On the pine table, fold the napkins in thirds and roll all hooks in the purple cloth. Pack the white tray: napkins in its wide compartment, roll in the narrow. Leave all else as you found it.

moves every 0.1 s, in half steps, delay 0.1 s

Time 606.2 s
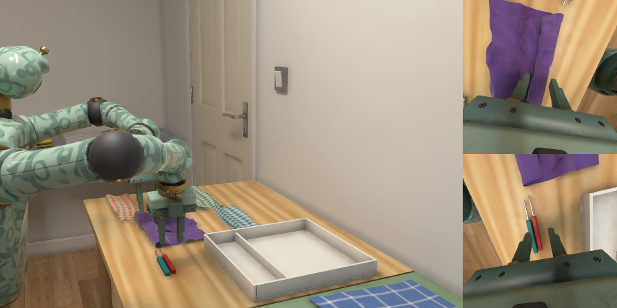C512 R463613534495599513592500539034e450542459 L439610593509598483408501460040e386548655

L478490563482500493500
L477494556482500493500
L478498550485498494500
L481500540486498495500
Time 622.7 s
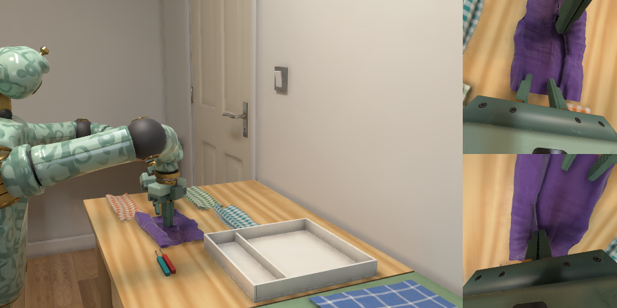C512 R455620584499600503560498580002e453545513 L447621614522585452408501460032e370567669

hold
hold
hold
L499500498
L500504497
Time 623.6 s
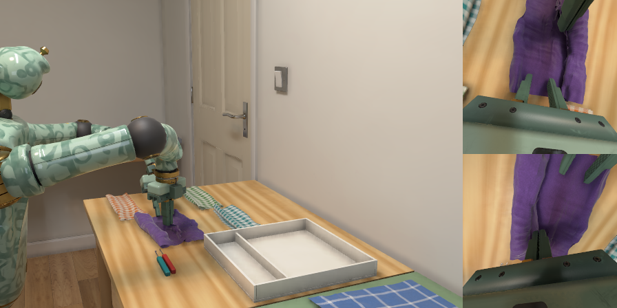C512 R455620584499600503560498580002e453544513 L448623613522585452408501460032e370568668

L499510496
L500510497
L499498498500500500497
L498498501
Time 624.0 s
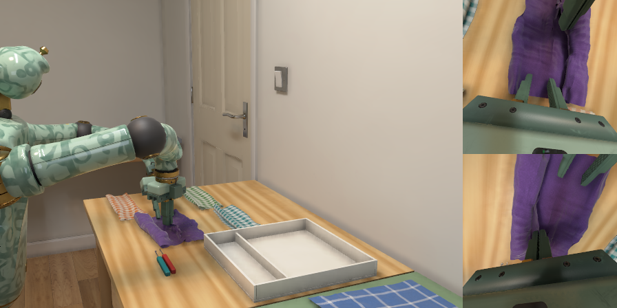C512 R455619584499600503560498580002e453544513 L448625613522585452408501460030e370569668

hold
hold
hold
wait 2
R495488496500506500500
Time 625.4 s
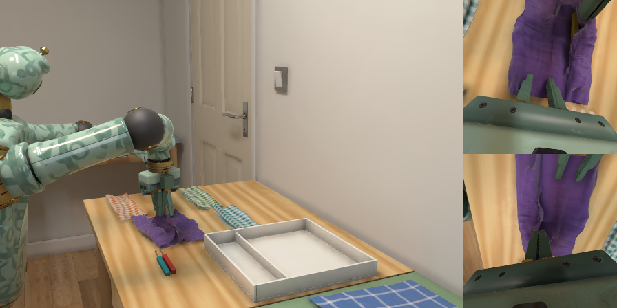C512 R449610581499600503575498566002e452538510 L448624613522585452408501460028e370569668

R472478486498516501500
R471482485500516500500
R469488483500516500500
R468494484500516503500
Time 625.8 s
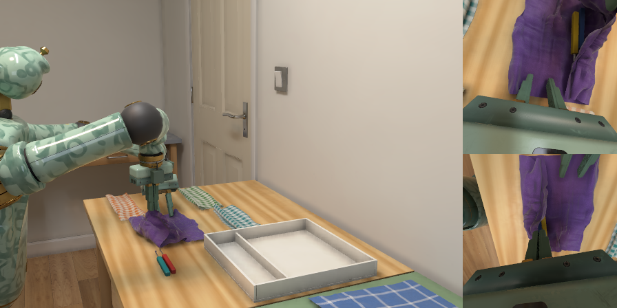C512 R443606579499600503582499557002e452535507 L448624613522585451408501460028e370569668

R467500483500516503500
R465504481500514500500
R465504481500514500500
R471504485500512500500
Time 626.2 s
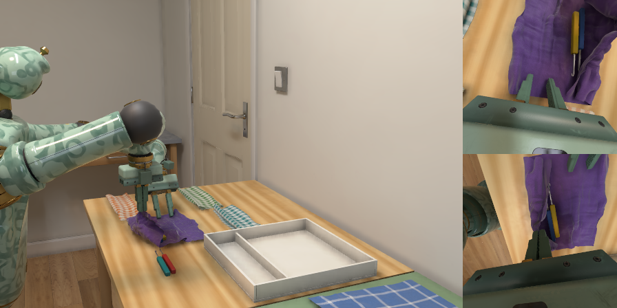C512 R436607575499600504588499548002e452535505 L448624613522585452408501460028e370569668

R480504490498508501500
R489502493
hold
R499498498
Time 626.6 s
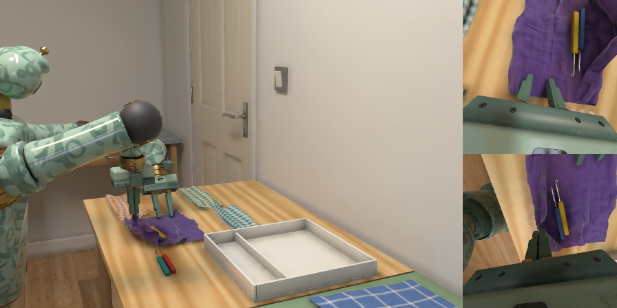C512 R433608573499600503590500543002e452535505 L448625613522585452408501460028e370569668

hold
hold
hold
R487506493502502499500
R475512487502504499500
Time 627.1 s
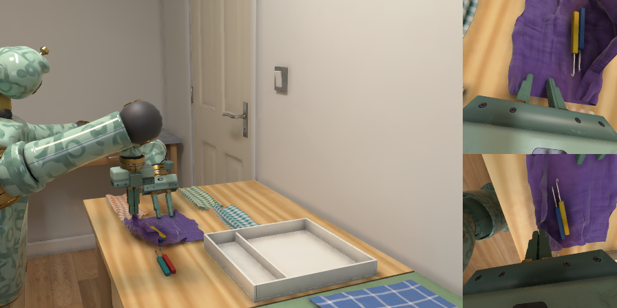C512 R432608573499600503590500543002e452535504 L448625613522585452408501460028e370569668

R472514486500506500500
R475516487
R477516487
R480516488501502502500
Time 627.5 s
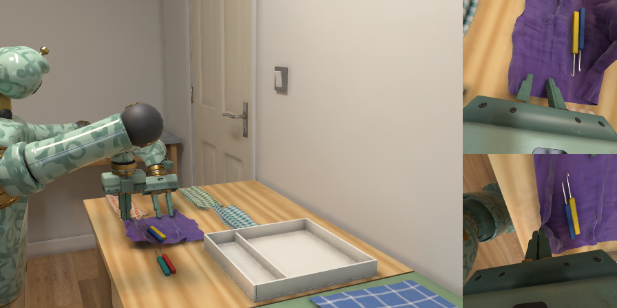C512 R427612570499600503591500540002e453536504 L448625613522585452408501460028e370569668

R483520491
R484522492504500502500
R487522493507500502500
R485522491508500504500
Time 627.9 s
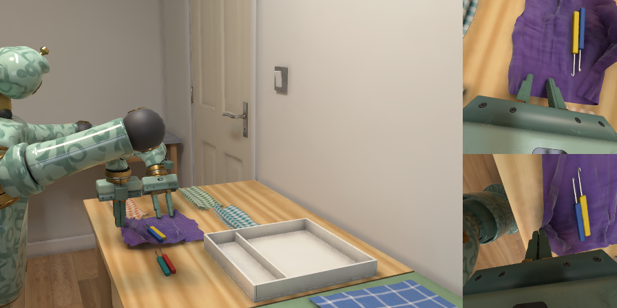C512 R423616568498600506592500540002e454540503 L448624613522585452408501460028e370569668

R489518493507500502500
R492512496504500502500
R496506498
hold
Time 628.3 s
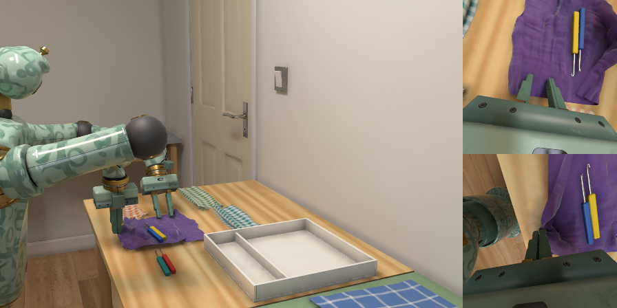C512 R422619567496599509592500540002e455542502 L448624613522585452408501460028e370569668

hold
hold
L499486498
L499472498
L500468500
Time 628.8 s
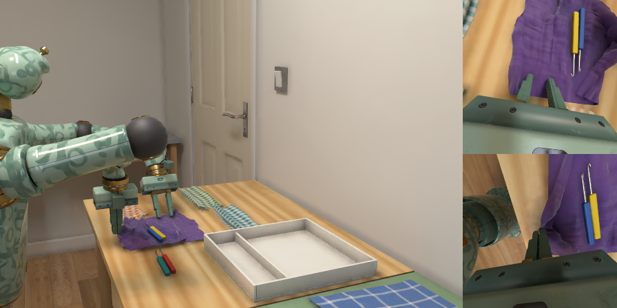C512 R422620567496599509592500540002e455542502 L448623613522585452408501460028e370568668

L497474500
L485480494503500500500
L469484489504500502500
L448486482507500502500
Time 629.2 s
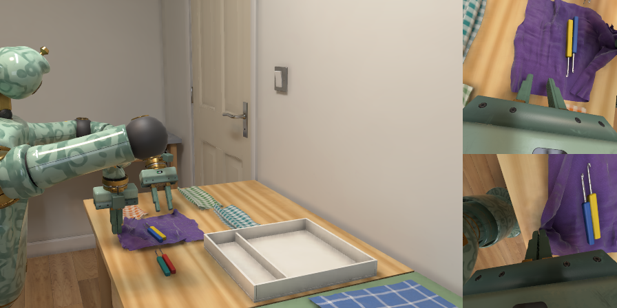C512 R422620567496599509592500540002e455542502 L446618612522585453408501460028e369565669

L432488477508500504500
L424490473509500505500
L424492473508500504500
L440494478505502504500
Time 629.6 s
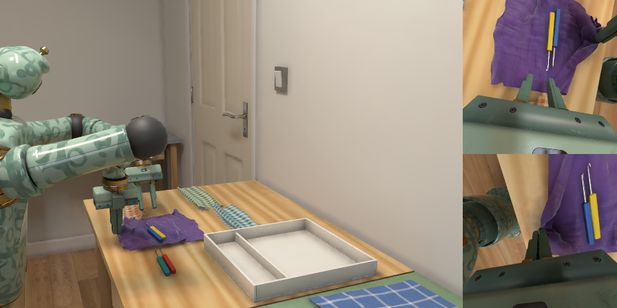C512 R422619567496599509592500540002e455542502 L432616607520589458409501459028e362562673

L458496485505502504500
L478498492
hold
hold
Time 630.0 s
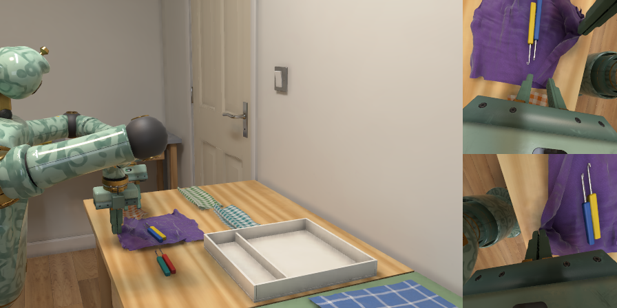C512 R422619567496599509592500540002e455542502 L424615604518590461408501460028e360561673

hold
hold
hold
R503484500 L499496498493500498500
R507468502 L498494497488500494500
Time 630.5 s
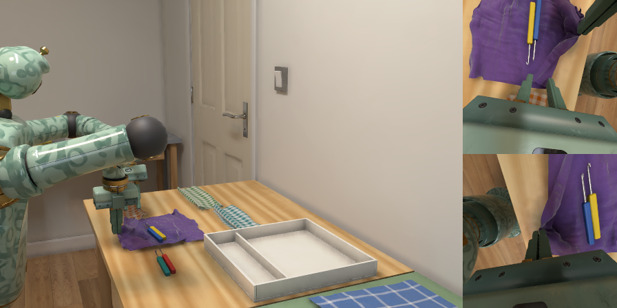C512 R422618567496599509592500540002e455542501 L424615604518589459408500460028e359562674

R510464503 L498494497488500494500
R511466504 L498494497488500494500
R515468506 L500494497489500496500
R517470509 L500496497489500496500
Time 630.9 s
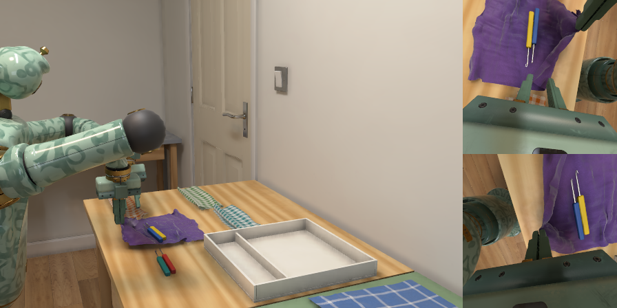C512 R425611568496599509592500540002e454538499 L424614604522585451408501460028e355564675

R520472512 L498496497492500496500
R520474512 L498496497493500498500
R516480511 L499498498496500498500
R513486507
